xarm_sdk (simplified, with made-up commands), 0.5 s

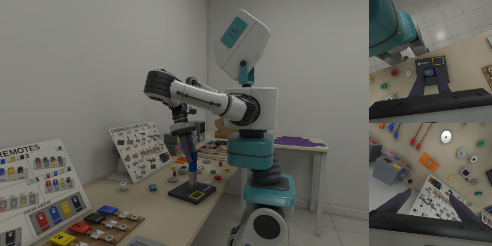R 526 -216 279, 30 17 -94, -50 87 0, 128. L 267 177 156, -33 7 -94, 20 98 0, 30. Base. Camera -81 1038 429, 41 -91 -12, -91 -41 0
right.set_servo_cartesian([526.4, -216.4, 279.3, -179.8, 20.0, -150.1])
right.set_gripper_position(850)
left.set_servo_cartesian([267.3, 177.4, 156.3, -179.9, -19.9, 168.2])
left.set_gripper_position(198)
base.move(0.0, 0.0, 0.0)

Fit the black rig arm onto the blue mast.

right.set_servo_cartesian([527.7, -229.8, 271.3, -180.2, 19.4, -153.7])
left.set_servo_cartesian([272.8, 175.6, 170.3, -179.9, -19.9, 168.2])
left.set_gripper_position(298)
base.move(-0.2, 0.0, 0.0)
